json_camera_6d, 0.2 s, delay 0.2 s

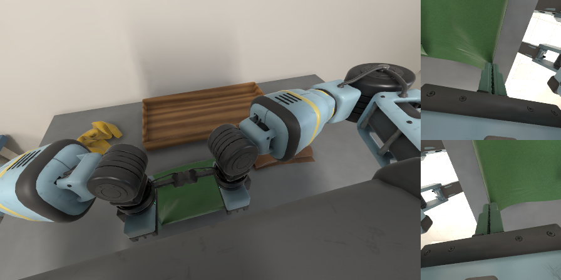R 47 172 420, 4 75 66, -25 -63 73, 2. L -132 208 390, 5 75 66, 24 63 -74, 2. Base. Head -14 52. Camera 501, 0 -62 -78
{"right": {"position": [0.047, 0.172, 0.420], "rotation": [-0.968, 0.193, -0.159, -0.246, -0.634, 0.733], "gripper": 0.002}, "left": {"position": [-0.132, 0.208, 0.390], "rotation": [0.969, -0.195, 0.150, 0.241, 0.629, -0.739], "gripper": 0.002}, "base": [0.000, 0.000, 0.000], "head": [-0.250, 0.901]}

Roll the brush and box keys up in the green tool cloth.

{"right": {"position": [0.038, 0.116, 0.409], "rotation": [-0.968, 0.193, -0.158, -0.242, -0.581, 0.777], "gripper": 0.003}, "left": {"position": [-0.143, 0.152, 0.379], "rotation": [0.969, -0.191, 0.158, 0.241, 0.577, -0.780], "gripper": 0.003}, "base": [0.000, 0.000, 0.000], "head": [-0.250, 0.901]}
